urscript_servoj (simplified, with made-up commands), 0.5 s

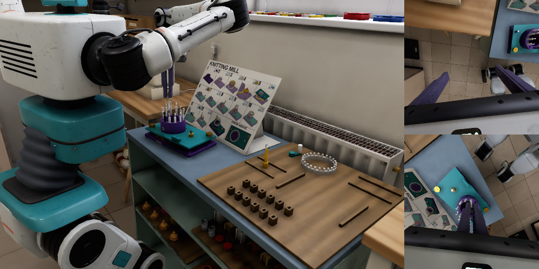R joints 109 15 -99 99 -72 84 -134, 403 -14 921, -1 0 -100, -56 83 0, 7. L joints -22 128 32 108 125 -83 34, 399 324 1007, 0 0 -100, 0 -100 0, 128. Torso joints 286. Base. Camera -358 -750 1236, 73 55 -41, 61 -79 1
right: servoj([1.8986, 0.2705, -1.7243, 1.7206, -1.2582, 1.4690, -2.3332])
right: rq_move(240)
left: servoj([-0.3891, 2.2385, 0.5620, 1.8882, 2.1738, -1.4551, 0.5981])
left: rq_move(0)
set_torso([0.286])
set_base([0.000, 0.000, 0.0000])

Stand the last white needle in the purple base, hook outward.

right: servoj([1.7859, 0.1185, -1.7421, 1.5823, -1.3563, 1.4310, -2.6540])
right: rq_move(254)
left: servoj([-0.3891, 2.2367, 0.5616, 1.8883, 2.1738, -1.4548, 0.5972])
set_base([0.000, 0.000, -0.0001])
